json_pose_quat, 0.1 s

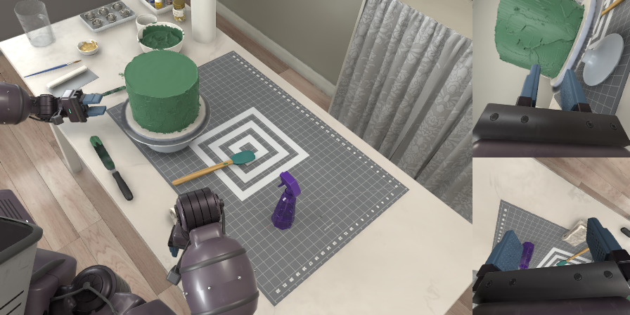R 364 -424 264, 0 0 -100, 0 100 0, 94. L 831 31 153, 17 -98 14, -13 -16 -98, 32. Camera -8 -538 1074, 62 9 -78, 20 -98 5
{"right": {"position": [0.364, -0.424, 0.264], "rotation": [0.001, 0.000, 1.000, 0.000], "gripper": 0.094}, "left": {"position": [0.831, 0.031, 0.153], "rotation": [0.007, -0.109, 0.648, -0.754], "gripper": 0.032}}

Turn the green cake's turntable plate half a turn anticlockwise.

{"left": {"position": [0.852, 0.032, 0.121], "rotation": [0.048, -0.068, 0.690, -0.719]}}
